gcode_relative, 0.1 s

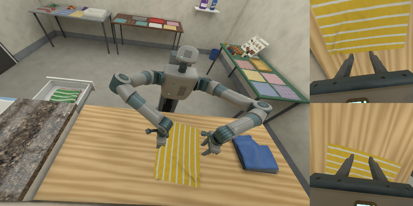R 601 -135 963, -1 -1 -100, -100 -5 1, 54. L 610 189 961, 1 0 -100, -100 10 -1, 56. Base. Camera 897 -217 1752, -63 3 -77, -9 99 11

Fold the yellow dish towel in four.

T1 G91 G1 X-1.7 Y0.7 Z0.2 A0.1 B0.0 C-0.5 S54.0
T2 G91 G1 X-1.8 Y-0.1 Z0.0 A0.0 B0.0 C0.6 S55.7
